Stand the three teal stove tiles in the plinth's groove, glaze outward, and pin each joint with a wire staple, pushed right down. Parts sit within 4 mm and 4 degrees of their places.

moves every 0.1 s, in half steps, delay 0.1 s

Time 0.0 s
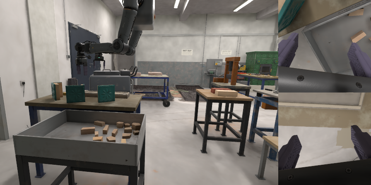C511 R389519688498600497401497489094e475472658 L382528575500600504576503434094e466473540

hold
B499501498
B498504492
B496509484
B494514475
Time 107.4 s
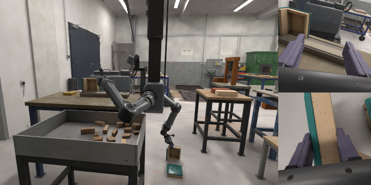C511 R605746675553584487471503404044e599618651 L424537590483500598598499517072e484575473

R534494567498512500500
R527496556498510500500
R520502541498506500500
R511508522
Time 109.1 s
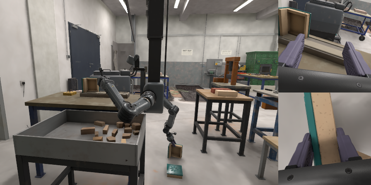C511 R614749690551584479462500407044e595627657 L424537590483500598598499517072e484575473

R500502502
R500508502
R499510504
R502514502500500500528
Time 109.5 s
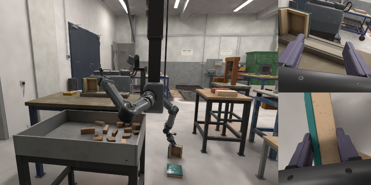C511 R614751690551584479462500407044e594628658 L424537590483500598598499517072e484575473

R502510502
hold
R498506498
hold
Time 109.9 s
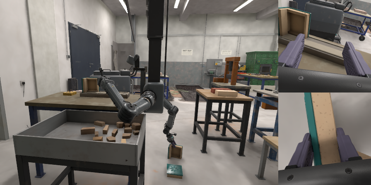C511 R614752690551584479462500407051e594628659 L424537591483500598598499517072e484575473

hold
hold
hold
R500496500
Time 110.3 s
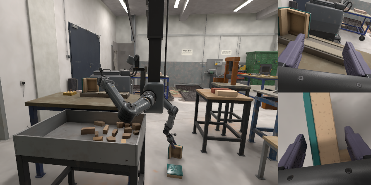C511 R614753690551583479462500407072e593629659 L424537591483500598598499517072e484575473

R500480498
R500462498
R498444498
R491436498500498500500e520464467
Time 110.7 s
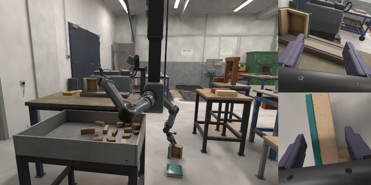C511 R614747690551584479462500407072e595626657 L424537591483500598598499517072e484575473

R465448489500494500500e520466480
R437468482500490500500e518474498
R428484478500490500500e515484511
R435494480500490500500e507494513
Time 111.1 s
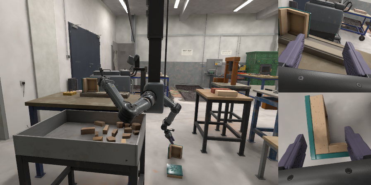C511 R604737687552584483467501406072e599619652 L424537590483500598598499517072e484576473

R452498485500492500500e502498508
R467498488498494502500e499500504
R485500495e500502502
R496500499e500502500
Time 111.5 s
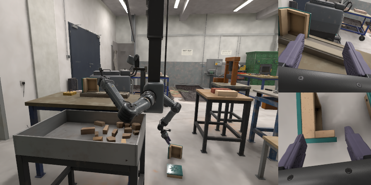C511 R595737684552584485473500404072e600618654 L424537590483500598598499517072e484575473

Re500500498
hold
hold
B495501500
B487501500
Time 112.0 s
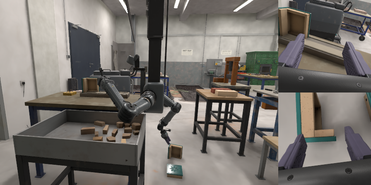C511 R594737684552584485472500404072e600618654 L424537591483500598598499517072e484575473

B477500500
B467500499
B459501499
B452502499
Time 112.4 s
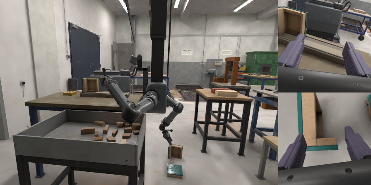C511 R602737683552584485472500404072e609618653 L432537589483500598598499517072e493575472

B445501500
B440501500
B436502499
B434502499
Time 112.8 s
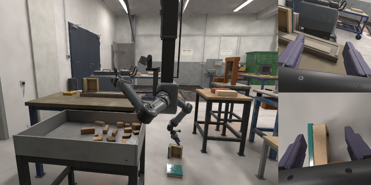C511 R623737680552584485472500404072e633618650 L452537587483500599599499517072e516575469

B432501499
B432501499
B434502499
B437502499
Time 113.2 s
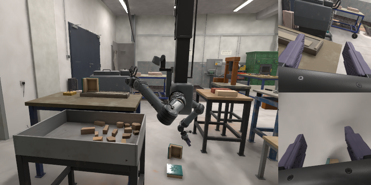C511 R657737676552584485472500404072e663618646 L486537583483500599599499517072e545575465

B440502499
B445501499
B452501500
B460501500
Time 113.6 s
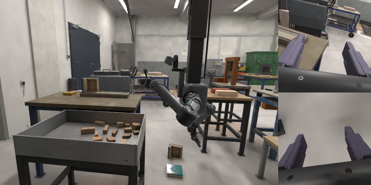C511 R681736673552584485472500404072e689618642 L510537580483500599599499517072e571575462

B468501500
B477500499
B486500499
hold
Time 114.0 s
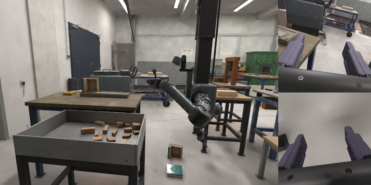C511 R699736670552584484472500404072e704618640 L528537578483500599599499517072e586575460

hold
hold
hold
hold
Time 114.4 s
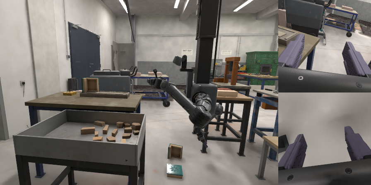C511 R699737670552584484471500404072e705618640 L528537578484500599599499516072e587575460

hold
hold
hold
hold
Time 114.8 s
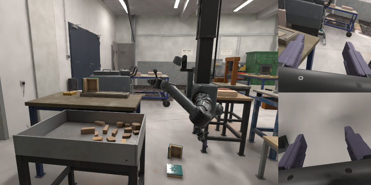C511 R700736670552584484471500404072e705618640 L528537578484500599599499516072e587575460

hold
L504516520500502498460
L506534542501506496460
L508548562503508495460
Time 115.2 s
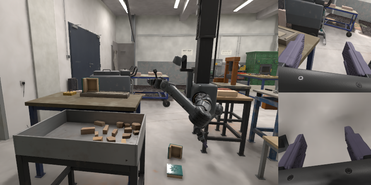C511 R699737670552584484471500404072e705618640 L528537579484500599599499516072e586576460

L509560576503510493460
L508566582503510493460
L511568584503510493460
L513568585503510493500
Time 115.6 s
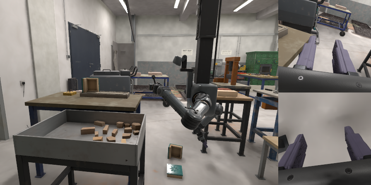C511 R699737670552584484471500404072e705618640 L530551595491499600599494509032e576583467

L511570586502512491500
L511568584502512491500
L511568584503510493500e456542558
L511570584503508493500
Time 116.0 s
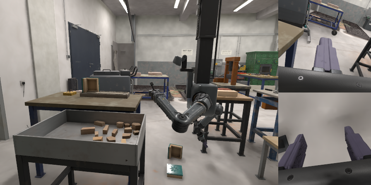C511 R700737670552584484471500404072e705618640 L533566614500497600599488500000e564593479

L512572581500508492500
L515580573499504486500
L515588562498498480500
L517594545495490476500
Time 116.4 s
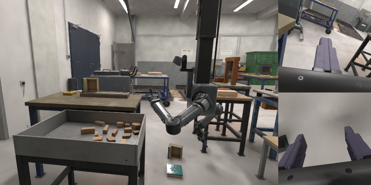C511 R699737670552584484471500404072e705618640 L536582632505496600598480494000e557604492

L520596529495484473500
L521592514492480471500
L519588504490476471500
L516582499492476471500
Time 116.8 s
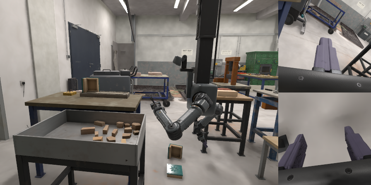C511 R700737670552584485471500404072e705618640 L540603639494500600592461505000e561616497

L515580495492476471500e534536495
L517580495490476471500
L517580495490476471500
L518582496490478471500
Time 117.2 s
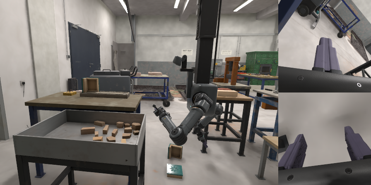C511 R700737670552584484471500404072e705618640 L544621638477510597579443525000e569624496

L518582496490478471500
L517582495492476471500
L519582494492476471500
L521582494490476471500
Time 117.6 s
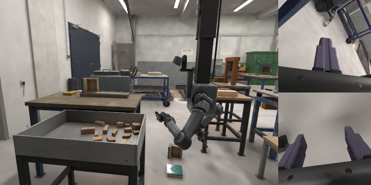C511 R700737670552584484471500404072e705618640 L547637637466522591562432539000e578633498

L519582494491476473500
L519582494490476471500
L521582494490476471500
L521582494490476471500
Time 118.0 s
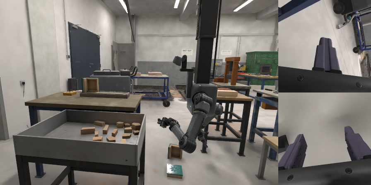C511 R700737670552584484471500404072e705618640 L552657636455538581534424555000e587642502

L521584494490476471500
L521580494492476471500
R498500498498498500460 L523580493492478471500
R480504492494492501460 L523582491491478473500
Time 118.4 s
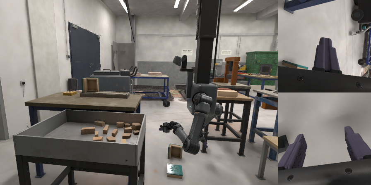C511 R700737670552584484471500404072e705618640 L557675634452554569506423564000e596648507

R458508484490482502460 L523582491491476473500
R443510479484474501500 L523580493490476471500
R434510476480470502500 L523580491490476471500
R429512473480470502460 L524578489490478471500
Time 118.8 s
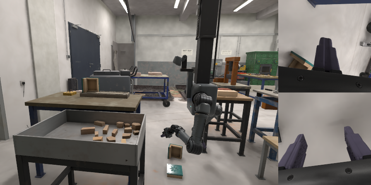C511 R692738667553583485484492402064e704621643 L563694633454569556478430568000e604652514

R431512471480470502460 L529576484490478471500
R431512471480470504465 L532572475490478469500
R431512471480468504500 L537568470490478469500
R431512473480468502500 L540564465490480469500
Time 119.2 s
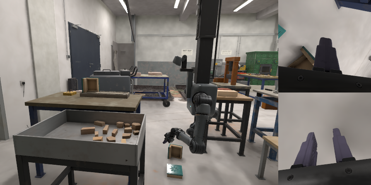C511 R676740662555582485507478403027e699629648 L569710629462582543452443567000e612655519

R430512475480470502500 L543560461490480469500
R429512473478470502500 L546556454488480470500
R431512471478470502500 L549552447488480470500
R431512471480470502500 L550550443490482469500
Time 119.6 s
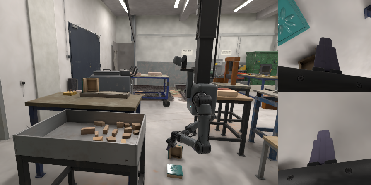C511 R663743657556581486527465410000e690638649 L577722622474591533433459562000e623656521

R431512473480468504500 L553548440490482469500
R431512473480468504500 L553546440489482467500
R434512475480470502500 L554544442489482467500
R440514473480470504500 L554544442490482469500
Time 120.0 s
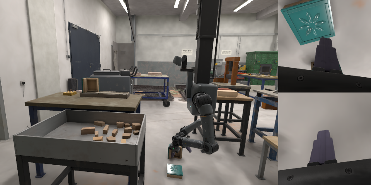C511 R646746650558580487551452428000e679646649 L589735607496598521416485553000e638655522

R447518472478472504500 L552544443488482470500
R457524470478472504500 L554544442487482468500
R465528468477472507500 L554544442489482467500
R477532468475474509500 L554544442490482469500
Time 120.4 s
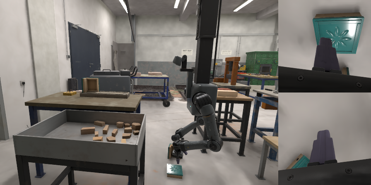C511 R634750644559580487566444450000e667651651 L601744594517598513409510541000e650653529

R485534464475474509500 L556542444488482470500
R493536465475476509500 L554542444487482468500
R499538465475478507500 L554542442489482467500
R503532473479482506500 L550540443490482469500
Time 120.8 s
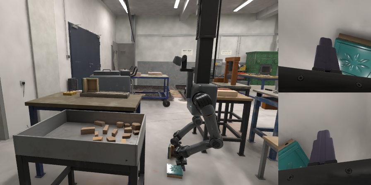C511 R630757636556581484577442476000e659654656 L613754582538592509410535526000e654652538

R502524479485488507500 L547538448488482472500
R504514489493494504500 L540530457491486475500
L530522467495490483500
L515512483496494491500
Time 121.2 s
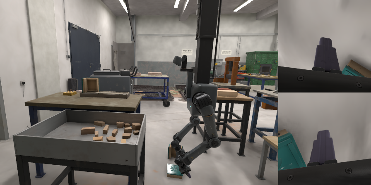C511 R631763632555581480581443490000e655656659 L622761571554583509416553512000e651653542

hold
hold
hold
hold
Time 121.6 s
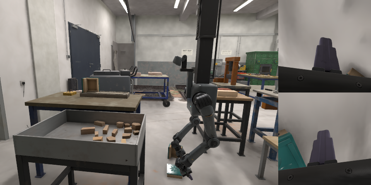C511 R631763632555581480581443490000e655656659 L625764568559580509419559508000e649653543

hold
R499500496
L502500498
hold
L500500500
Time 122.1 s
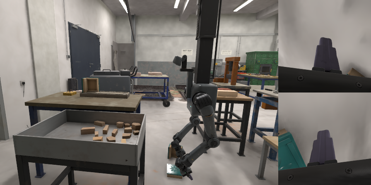C511 R631763631555581480581443490000e655656659 L625764568559580509419559508000e649653543

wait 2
B500500499
B501501494
B502502488
B503503481
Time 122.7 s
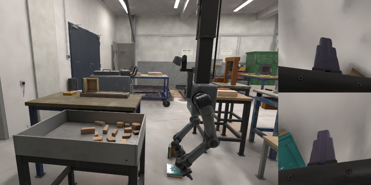C511 R631763631555581479581443489000e655656659 L625764568559580508419559509000e649653542

B504504475
B505504468
B506505463
B506506457
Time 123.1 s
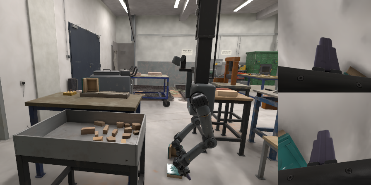C511 R632763630553581475580443483000e658656656 L620764568560580503420559516000e643653541

B507507452
B508508446
B510509441
B510509437
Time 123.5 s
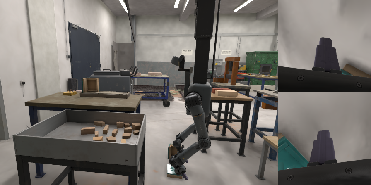C511 R633763628548581467576443470000e663656650 L613764568560580494424559528000e631653538

R496498501 B511509433
B511510429
B512510426
B512510424
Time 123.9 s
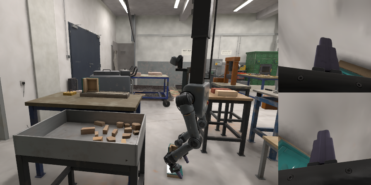C511 R634763626540581458569443455000e668656641 L601764571557580482431559543000e614653538

B513511421
B513512419
B513512418
B513511417
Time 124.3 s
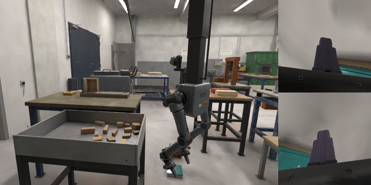C511 R635763622529581449556443440000e671656629 L590764577551580468444559558000e594653542

B513511416
B513511416
B514512417
B513512418
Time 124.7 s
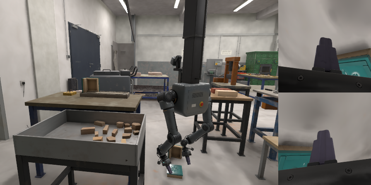C511 R635763618515581444538443428000e672656615 L580764586541580456461559571000e575653551

B513511420
B513510422
B512510425
B511510428
